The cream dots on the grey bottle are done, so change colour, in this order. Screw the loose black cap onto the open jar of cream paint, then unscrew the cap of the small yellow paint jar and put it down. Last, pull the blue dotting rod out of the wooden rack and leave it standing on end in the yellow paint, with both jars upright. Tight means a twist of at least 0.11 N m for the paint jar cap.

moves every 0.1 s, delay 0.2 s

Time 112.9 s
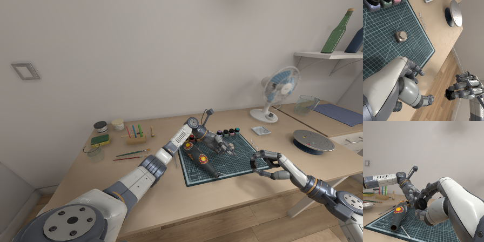C534 R571601321421551535486431571025t516528624i524568625m506566625r490542556l478542551e592597226 L557608342561520423447438442034t515487624i515419625m506456574r490459566l479461559e475592310

R502492489502483481500 L503507519513490502500
R502493489501483481500r500501500 L503507518514490502500
R502493489501483480500 L502507518514490502500
R502492489502483480500 L502507518513490502500
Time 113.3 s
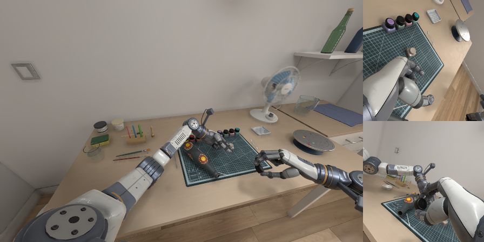C534 R573598315432571518450438560025t516528624i524568625m506566625r490542556l478542551e596587233 L558611351570536438459450424034t515487624i515419625m506456574r490459566l479461559e473594309

R501492489502483481500 L503507518513491503500
R501493489502483481500 L503507518514491503500
R501493489502483481500e503478508 L503506518514490502500
R501493488502483481500 L503507518513490502500
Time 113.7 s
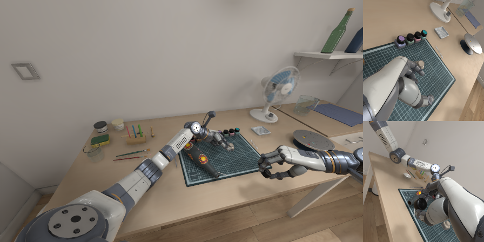C534 R575596310453588505421456541025t516528624i524568625m506566625r490543556l478542551e598577239 L559615360575550458472466410034t515487624i515419625m506456574r490459566l479461559e472596308

R501494488502484481500 L503508518513490502500
R501494488502484482500 L503507518514490502500
R501494488501484482500 L503507517513491502500
R500495490501487485500 L503506514511493502500
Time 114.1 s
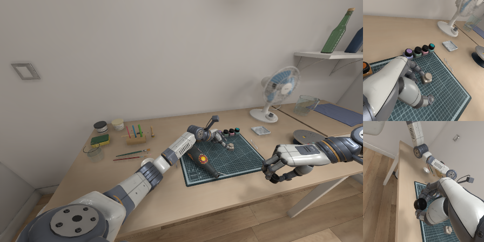C534 R576593304480598500404480517025t516528624i524568625m506566625r490543556l478542551e599569242 L560618369578559481487485402034t515487624i515419625m506456574r490459566l479461559e472597307

R500497493501491490500e502490500 L502504509507495501500
R501499496501494494500e502492499 L501502505504496500500
L500501502502498500500
R500500500
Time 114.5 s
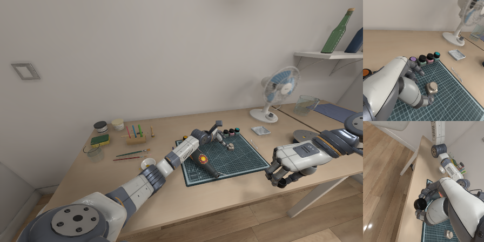C534 R580589299499600500400499500025t516528624i524568625m506566625r490543556l478542551e601562241 L565618373578563495495499400034t515487624i515419625m506456574r490459566l479461559e477597304

L500500500
hold
L501502501t500497500i500504500
L503506501t501489499i501511499m500500498r500500498l500499499
L506511501500501500500t501495500i501505500m499500500r499500500l500499500
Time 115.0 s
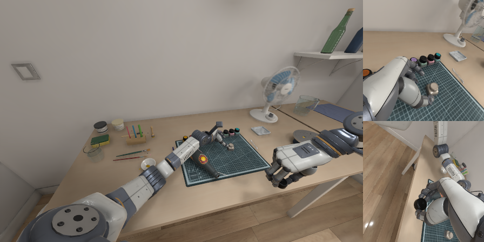C534 R578591300500600500400500498025t516528624i524568625m506566625r490543556l478542551e600563243 L561621375578563498497500400034t515487624i515419625m506456574r490459566l479461559e475599304

L509516501500502500500t500501500i500498501m500500501r500500501l500500501
L511518501m500500501
L511517501500501500500
L510514501i500499500
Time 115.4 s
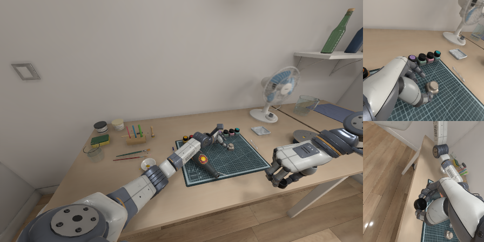C534 R578591300500600500400500498025t516528624i524568625m506566625r490543556l478542551e600563243 L564625375578563496496500400025t515481624i516425625m506457574r490460565l479461559e478599304

L508512500
L507508500
L505506500
L503503500
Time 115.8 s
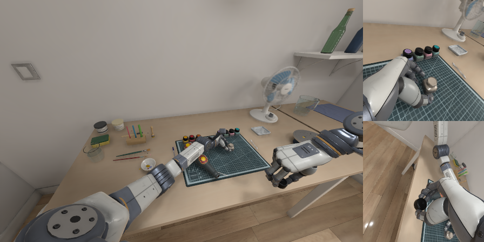C534 R580589299500600500400500499025t516528624i524568625m506566625r490543556l478542551e602561241 L571630374578563495493500400031t515485624i515422626m506456574r490460566l479461560e485595304

L501501500
hold
R500500500 Ll500500499
hold
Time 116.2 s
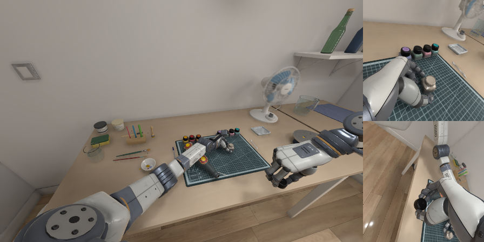C534 R578591300500600500400500498025t516528624i524568625m506566625r490543556l478542551e600563243 L570633375577563496495500400031t515485624i515422626m506456574r490460566l479461560e485596304

Lt500495500i500506500
hold
Lt500495500i500506500
Lt500496500i500506500
Lt500496500i500506500
Lt500496500i500506500
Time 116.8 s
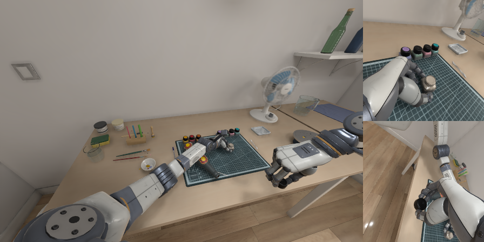C534 R578591300500600500400500498025t516528624i524568625m506566625r490543556l478542551e600563243 L570633375577563496495500400024t515481624i515427626m506457574r490460566l479461559e485596304

Lt500496500
Lt501486497i502515496m500500499r500500499
Lt502474492i504527490m500500497r500500497l500500497
Lt503471490i505529488l501500497
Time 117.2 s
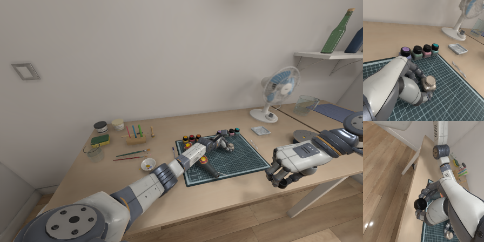C534 R578591300500600500400500498025t516528624i524568625m506566625r490543556l478542551e600563243 L570633375577563496495500400019t515478625i515431626m506457574r490460566l479461559e485596304

Lt503468489i505532487m500500497r500500497
Lt503471491i500530488m500500497r500500497l501499497
Lt506470490i494530487m500500497
Lt506466487i501535484m500500497r499500497
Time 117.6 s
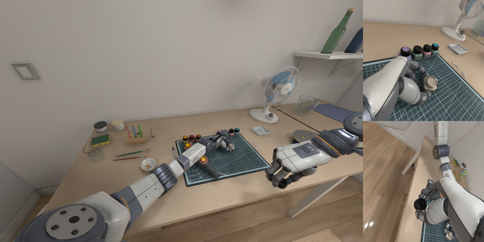C534 R578591300500600500400500498025t516528624i524568625m506566625r490543556l478542551e600563243 L570633375578563496495500400015t512475624i522433626m506456571r491460563l479461556e485596304

Lt506462485i499537482m500500497r499500497l500500498
Lt506460483i505539480m500500497l500500498
Lt505460483m500500497r500499497l500500498
L500500500i506540480m500500497l500499498
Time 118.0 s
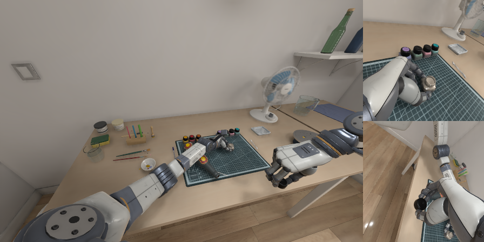C534 R578591300500600500400500498025t516528624i524568625m506566625r490543556l478542551e600563243 L570633375578563496495500400016t513476624i516433626m506456567r490460559l479460553e485596304

L500496500
L500490500t503464486i506538482m500499498r500499498
L500481499t506469490i505532488l500499499
L500472498500501500500t507477494i503524492m500499498r500499498
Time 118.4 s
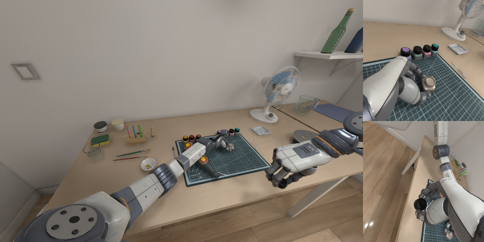C534 R578591300500600500400500498025t516528624i524568625m506566625r490543556l478542551e600563243 L570632375577563495495499400016t511476624i516433626m506456564r490459557l479459551e484596304

L499471492500504500500t508479495i503522493m500499499r500499499
L496474483501508500500t506475493i505526491r500498499e481502505
L493482471500513500500t504470491i504530489
L491490460499518500500t504466488i504534486m500500501r499499500
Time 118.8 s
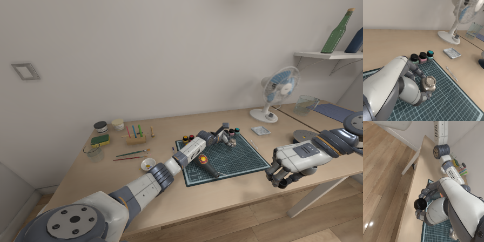C534 R578591300500600500400500498025t516528624i524568625m506566625r490543556l478542551e600563243 L569621373577563493491500400018t513477624i516433626m506455562r490458555l478458550e482597305

R499500500 L490494454500521500500t505463486i503537483
L490496453500522500500t508460484i502539480
R494500503500497500500 L490496453500523500500t511458482i505541478
R487501507500493500500 L490495453499522500500i506541479
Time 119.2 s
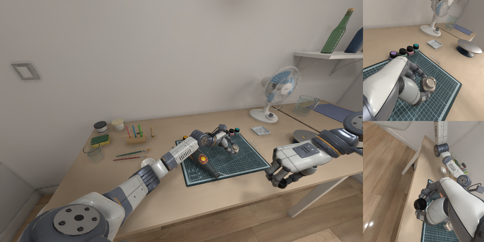C534 R577591300500600500400500498025t516528624i524568625m506566625r490543556l478542551e600563243 L565616355573563473465500406017t509476624i518434626m506455563r490457555l478458550e470599305

R479501510500490499500e489495517 L489495452499522500500
R473502513500487499500e485491522 L489495452500522500500
R470502515500485500500e481490523 L490495454500522499500
R470502515500485500500e478490525 L491496455499521499500
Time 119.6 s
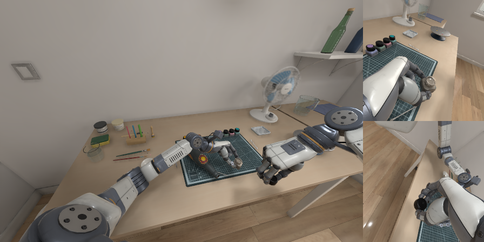C534 R573590302500600500401500488025t516528624i524568625m506566625r490543556l478542551e599560246 L563612332560564451437500423017t513476624i515434626m506455563r489457555l478458550e463599303

R475501512500488500500e480492521 L493497463499517500500
R482501508500492500500t500514496e486492514 L495498474499512500500
R490500505500495500500m499492497 L497498484499508500500
hold
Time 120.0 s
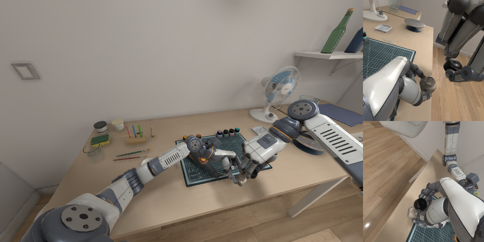C534 R560590308500600500406500467025t516528624i524568625m506566625r490543556l478542551e588555257 L559610313543563436417500444017t514476624i515434626m506455563r489457555l478458550e459599302

L500500499500501500500t506457481i508543478
R500500500
hold
hold
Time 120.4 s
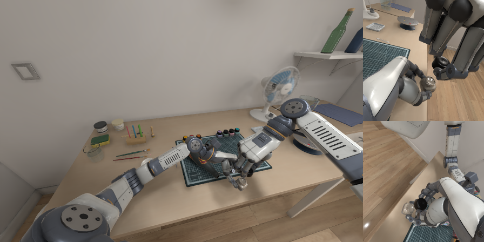C534 R557592310500600500407500464025t515528624i524568625m505566625r490543556l478542551e586556260 L556612312542563435416500446017t513476624i515433626m506455563r489457555l478458550e456601303

hold
hold
hold
hold
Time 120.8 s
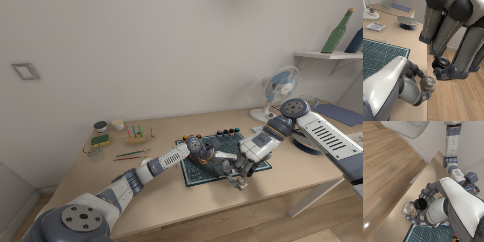C534 R557592310500600500407500464025t515528624i524568625m505566625r490543556l478542551e586557260 L556612313542563435416500446017t513476624i515433626m506455563r489457555l478458550e456601303

hold
hold
hold
hold
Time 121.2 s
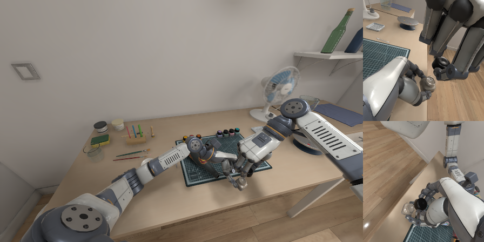C534 R557592310500600500407500464025t515528624i524568625m505566625r490543556l478542551e586557260 L556612313542563435416500446017t513476624i515433626m506455563r489457555l478458550e456601303

hold
hold
hold
hold
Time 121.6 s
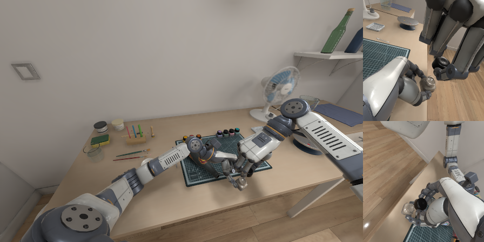C534 R557592310500600500407500464025t515528624i524568625m505566625r490543556l478542551e586557260 L556612313542563435416500446017t513476624i515433626m506455563r489457555l478458550e456601303

hold
hold
hold
hold
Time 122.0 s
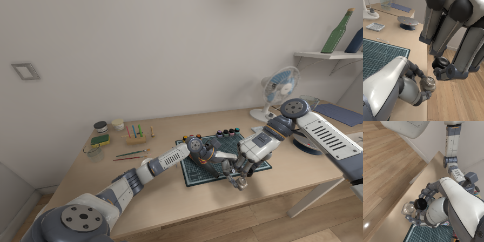C534 R557592310500600500407500464025t515528624i524568625m505566625r490543556l478542551e586557260 L556612313542563435416500446017t513476624i515433626m506455563r489457555l478458550e456601303

hold
hold
hold
hold
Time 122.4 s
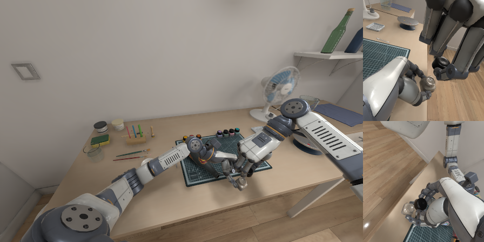C534 R557592310500600500407500464025t515528624i524568625m505566625r490543556l478542551e586557260 L556612313542563435416500446017t513476624i515433626m506455563r489457555l478458550e456601303

hold
Rt500513496
hold
hold
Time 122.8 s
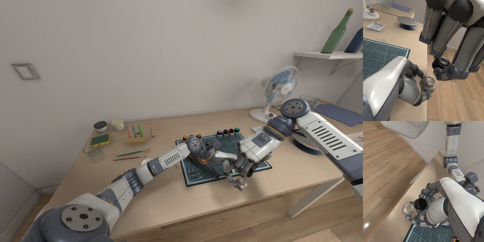C534 R557592310500600500407500464025t515528624i524568625m505566625r490543556l478542551e586557260 L556612313542563435416500446017t513476624i515433626m506455563r489457555l478458550e456601303

hold
hold
hold
hold
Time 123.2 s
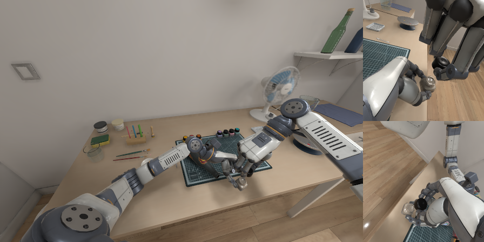C534 R557592310500600500407500464025t515528624i524568625m505566625r490543556l478542551e586557260 L556612313542563435416500446017t513476624i515433626m506455563r489457555l478458550e456601303

hold
hold
hold
hold
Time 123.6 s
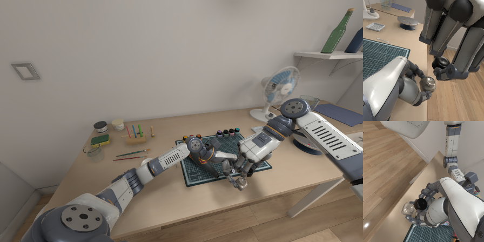C534 R557592310500600500407500464025t515528624i524568625m505566625r490543556l478542551e586557260 L556612313542563435416500446017t513476624i515433626m506455563r489457555l478458550e456601303

hold
hold
hold
hold
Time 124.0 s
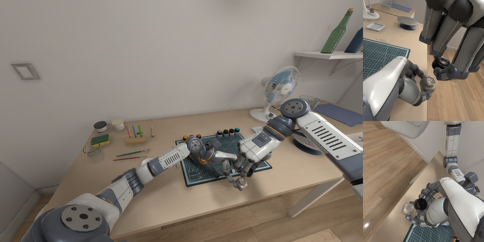C534 R557592310500600500407500464025t515528624i524568625m505566625r490543556l478542551e586557260 L556612313542563435416500446017t513476624i515433626m506455563r489457555l478458550e456601303

hold
hold
hold
hold
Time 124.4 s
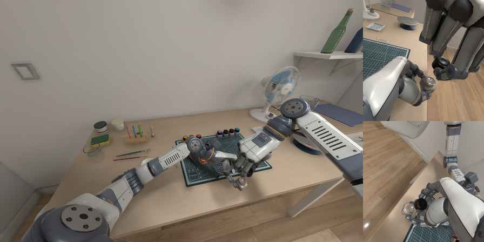C534 R557592310500600500407500464025t515528624i524568625m505566625r490543556l478542551e586557260 L556612313542563435416500446017t513476624i515433626m506455563r489457555l478458550e456601303

hold
hold
hold
hold
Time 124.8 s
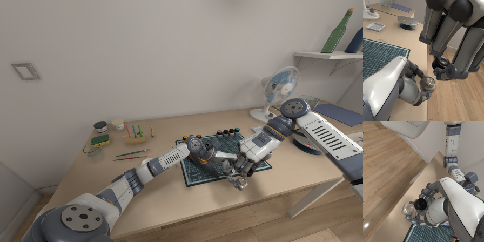C534 R557592310500600500407500464025t515528624i524568625m505566625r490543556l478542551e586557260 L556612313542563435416500446017t513476624i515433626m506455563r489457555l478458550e456601303

hold
hold
hold
hold
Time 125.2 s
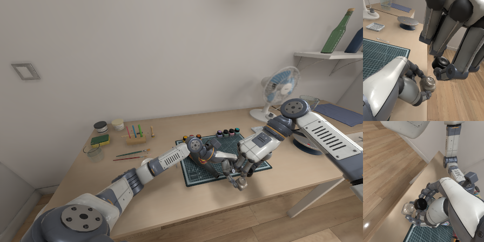C534 R557592310500600500407500464025t515528624i524568625m505566625r490543556l478542551e586557260 L556612313542563435416500446017t513476624i515433626m506455563r489457555l478458550e456601303

hold
hold
hold
hold
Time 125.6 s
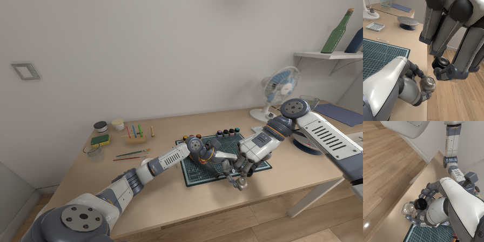C534 R557592310500600500407500464025t515528624i524568625m505566625r490543556l478542551e586557260 L556612313542563435416500446017t513476624i515433626m506455563r489457555l478458550e456601303

hold
hold
hold
hold
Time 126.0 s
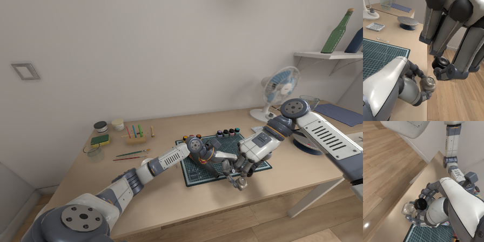C534 R557592310500600500407500464025t515528624i524568625m505566625r490543556l478542551e586557260 L556612313542563435416500446017t513476624i515433626m506455563r489457555l478458550e456601303

hold
hold
hold
hold
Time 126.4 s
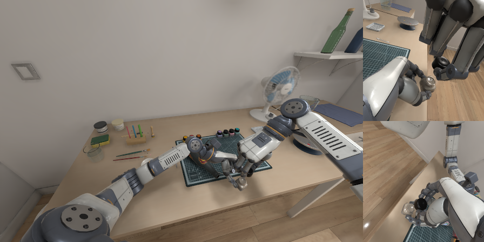C534 R557592310500600500407500464025t515528624i524568625m505566625r490543556l478542551e586557260 L556612313542563435416500446017t513476624i515433626m506455563r489457555l478458550e456601303

hold
hold
hold
hold
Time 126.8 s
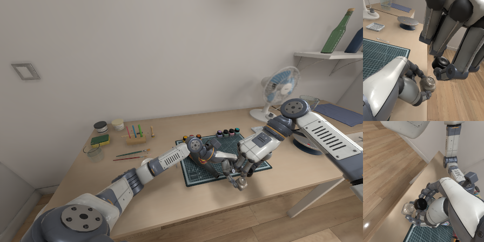C534 R557592310500600500407500464025t515528624i524568625m505566625r490543556l478542551e586557260 L556612313542563435416500446017t513476624i515433626m506455563r489457555l478458550e456601303

hold
hold
hold
hold
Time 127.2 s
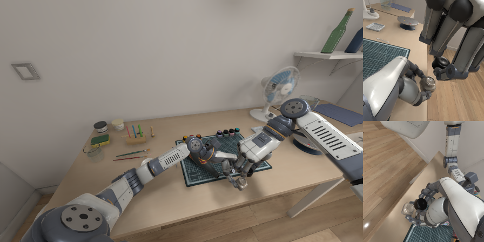C534 R557592310500600500407500464025t515528624i524568625m505566625r490543556l478542551e586557260 L556612313542563435416500446017t513476624i515433626m506455563r489457555l478458550e456601303

hold
hold
hold
hold
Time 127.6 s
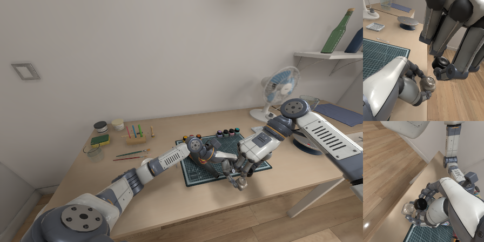C534 R557592310500600500407500464025t515528624i524568625m505566625r490543556l478542551e586557260 L556612313542563435416500446017t513476624i515433626m506455563r489457555l478458550e456601303

hold
hold
hold
hold
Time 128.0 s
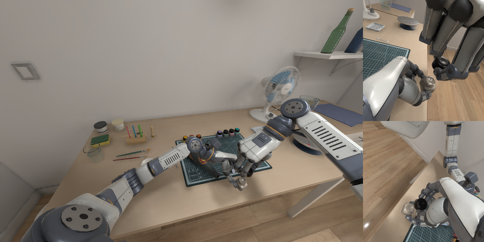C534 R557592310500600500407500464025t515528624i524568625m505566625r490543556l478542551e586557260 L556612313542563435416500446017t513476624i515433626m506455563r489457555l478458550e456601303

hold
hold
hold
hold
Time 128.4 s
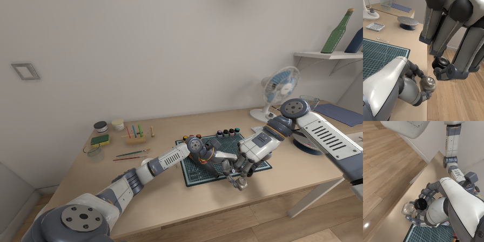C534 R557592310500600500407500464025t515528624i524568625m505566625r490543556l478542551e586557260 L556612313542563435416500446017t513476624i515433626m506455563r489457555l478458550e456601303

hold
hold
hold
hold
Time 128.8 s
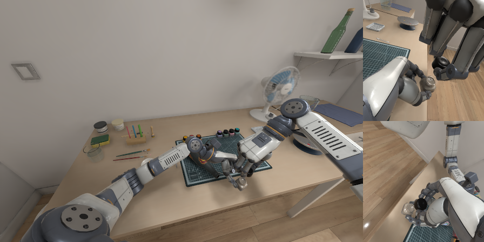C534 R557592310500600500407500464025t515528624i524568625m505566625r490543556l478542551e586557260 L556612313542563435416500446017t513476624i515433626m506455563r489457555l478458550e456601303

hold
hold
hold
hold
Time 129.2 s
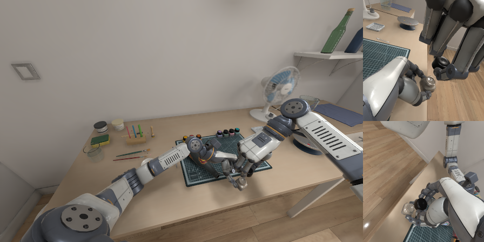C534 R557592310500600500407500464025t515528624i524568625m505566625r490543556l478542551e586557260 L556612313542563435416500446017t513476624i515433626m506455563r489457555l478458550e456601303

Rt500512497i499492498m501492497
hold
hold
hold
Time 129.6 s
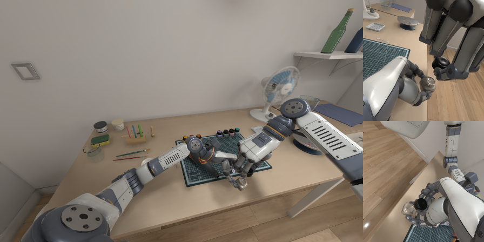C534 R557592310500600500407500464025t515527624i524568625m506566625r490543556l478542551e586557260 L556612313542563435416500446017t513476624i515433626m506455563r489457555l478458550e456601303

hold
hold
hold
hold
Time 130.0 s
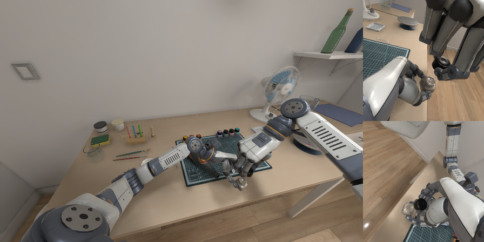C534 R557592310500600500407500464025t515527624i524568625m507566625r490543556l478542551e586557260 L556612313542563435416500446017t513476624i515433626m506455563r489457555l478458550e456601303

hold
hold
hold
Rt501514497i499493498
